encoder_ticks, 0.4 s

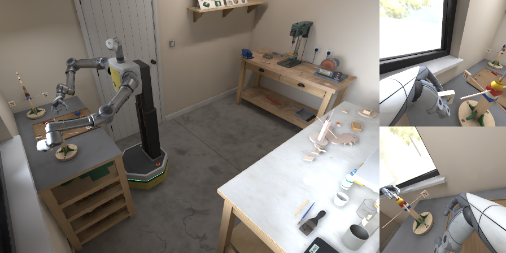R joints 60 69 -84 119 25 -14 128, 599 -94 1072, -13 84 -53, 99 5 -16, 36, tips 13 14 126, 16 87 127, 7 47 80, -11 43 71. L joints 62 50 -31 47 106 -77 -12, 774 361 1096, -27 -56 -79, -91 42 1, 0, tips 18 -40 122, 19 -62 124, 7 -49 68, -11 -47 60. Torso joints 822. Base. Camera 750 1804 2081, -50 -63 -59, -78 62 0
2725,2832,1091,3407,2335,1893,3507,36,13,14,126,16,87,127,7,47,80,-11,43,71,2750,2616,1691,2584,3255,1167,1915,0,18,-40,122,19,-62,124,7,-49,68,-11,-47,60,822,0,0,2048

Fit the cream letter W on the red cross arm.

2725,2832,1091,3406,2336,1895,3507,36,14,14,126,16,87,127,7,47,80,-11,43,71,2712,2608,1707,2609,3269,1188,1915,0,18,-51,118,21,-52,118,7,-49,68,-11,-47,60,822,0,0,2048
